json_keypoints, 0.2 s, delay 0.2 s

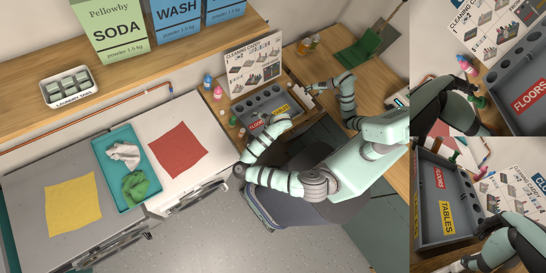R 393 -278 151, 0 0 -100, 84 55 0, 37, tips 13 16 104, 18 65 105, 3 67 105. L 424 114 176, 0 0 -100, -100 0 0, 81, tips 13 10 103, 18 -89 104, 3 -90 105. Base. Camera 192 708 1234, 29 -26 -92, -58 -81 4
{"right": {"points": [393.4, -278.1, 271.5, 368.9, -293.9, 151.6, 416.8, -262.8, 151.3], "thumb": [13.0, 16.2, 104.2], "index": [17.7, 64.6, 105.0], "middle": [3.5, 67.2, 104.6]}, "left": {"points": [423.8, 114.4, 296.1, 373.2, 114.4, 176.2, 473.8, 114.5, 176.0], "thumb": [12.8, 10.3, 103.3], "index": [17.8, -89.1, 104.2], "middle": [3.4, -89.6, 105.2]}, "base": [0.0, 0.0, 0.000]}

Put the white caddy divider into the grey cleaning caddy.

{"right": {"points": [401.0, -285.9, 271.4, 379.1, -309.1, 151.3, 422.6, -261.2, 151.5], "thumb": [13.2, 10.9, 104.5], "index": [17.7, 68.2, 105.2], "middle": [3.5, 68.3, 104.9]}, "left": {"points": [423.8, 114.4, 296.0, 373.3, 114.3, 176.1, 473.9, 114.4, 176.0]}}
